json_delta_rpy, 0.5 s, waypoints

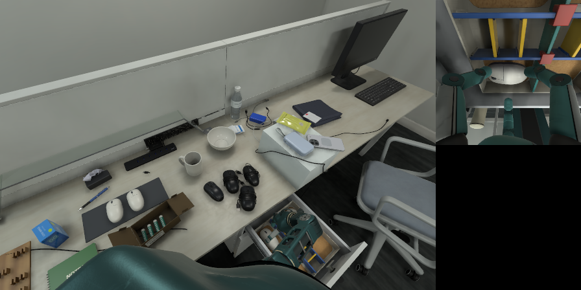R 448 14 614, -23 6 -97, -69 -71 12, 75, tips 0 -43 152, 36 21 152, -46 27 152. Base. Head 41 49. Camera 88 51 1515, 49 43 -76, 66 -75 0

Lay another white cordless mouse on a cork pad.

{"arm": {"position": {"x": 0.4, "y": -4.4, "z": 49.0}, "rotation": {"roll": 0.0, "pitch": 0.8, "yaw": 0.0}, "grip": 0.49, "thumb": {"thumb_x": 0.0, "thumb_y": -1.1, "thumb_z": 0.0}, "index": {"index_x": 2.1, "index_y": 0.7, "index_z": 0.0}, "middle": {"middle_x": 7.3, "middle_y": -4.0, "middle_z": 1.0}}}
